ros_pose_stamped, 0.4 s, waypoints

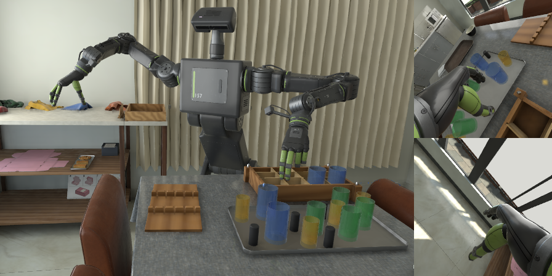R 355 -524 1008, 0 0 -100, 78 -63 0, 96, tips 15 -12 123, 21 106 124, 4 106 125, -13 107 122, -28 104 102. L 430 398 885, 0 -1 -100, -100 -2 0, 70, tips 15 -4 125, 24 -89 126, 6 -89 125, -10 -40 66, -21 -40 59. Base. Camera 1437 519 1219, -91 -35 -24, -37 93 4
right_pose: {position: {x: 0.3548, y: -0.5240, z: 1.0076}, orientation: {x: 0.901, y: 0.433, z: 0.001, w: 0.001}}
right_gripper: {position: 0.0960}
right_thumb: {thumb_x: 0.0150, thumb_y: -0.0120, thumb_z: 0.1231}
right_index: {index_x: 0.0211, index_y: 0.1057, index_z: 0.1242}
right_middle: {middle_x: 0.0040, middle_y: 0.1063, middle_z: 0.1253}
right_ring: {ring_x: -0.0125, ring_y: 0.1067, ring_z: 0.1216}
right_little: {little_x: -0.0281, little_y: 0.1044, little_z: 0.1022}
left_pose: {position: {x: 0.4305, y: 0.3984, z: 0.8849}, orientation: {x: 0.715, y: -0.699, z: 0.002, w: 0.002}}
left_gripper: {position: 0.0703}
left_thumb: {thumb_x: 0.0149, thumb_y: -0.0041, thumb_z: 0.1245}
left_index: {index_x: 0.0239, index_y: -0.0893, index_z: 0.1256}
left_middle: {middle_x: 0.0063, middle_y: -0.0895, middle_z: 0.1251}
left_ring: {ring_x: -0.0097, ring_y: -0.0405, ring_z: 0.0661}
left_little: {little_x: -0.0212, little_y: -0.0396, little_z: 0.0585}
base: {forward: 0.0000, left: 0.0000, turn_left: 0.000}

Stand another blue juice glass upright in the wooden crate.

right_pose: {position: {x: 0.3554, y: -0.5244, z: 1.0073}, orientation: {x: 0.902, y: 0.433, z: 0.001, w: 0.001}}
right_thumb: {thumb_x: 0.0149, thumb_y: -0.0120, thumb_z: 0.1231}
left_pose: {position: {x: 0.5083, y: 0.3575, z: 0.8731}, orientation: {x: 0.647, y: -0.762, z: 0.001, w: 0.000}}
left_gripper: {position: 0.0708}
left_thumb: {thumb_x: 0.0150, thumb_y: -0.0033, thumb_z: 0.1245}
left_index: {index_x: 0.0238, index_y: -0.0901, index_z: 0.1256}
left_middle: {middle_x: 0.0062, middle_y: -0.0902, middle_z: 0.1251}
left_little: {little_x: -0.0212, little_y: -0.0386, little_z: 0.0596}
